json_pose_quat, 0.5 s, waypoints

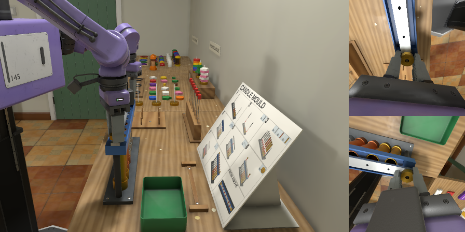R 500 -134 198, 0 0 -100, 71 -71 0, 28. L 367 205 197, 0 0 -100, -100 -5 0, 28. Base. Camera 826 -711 498, -27 90 -35, 95 30 2
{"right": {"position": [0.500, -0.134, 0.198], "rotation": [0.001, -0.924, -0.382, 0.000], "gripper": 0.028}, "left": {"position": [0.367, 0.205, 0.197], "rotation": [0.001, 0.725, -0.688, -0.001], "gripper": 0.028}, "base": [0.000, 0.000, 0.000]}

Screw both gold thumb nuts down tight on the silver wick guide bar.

{"right": {"position": [0.500, -0.135, 0.198], "gripper": 0.043}, "left": {"position": [0.369, 0.205, 0.197], "rotation": [0.001, 0.725, -0.689, 0.000], "gripper": 0.043}}
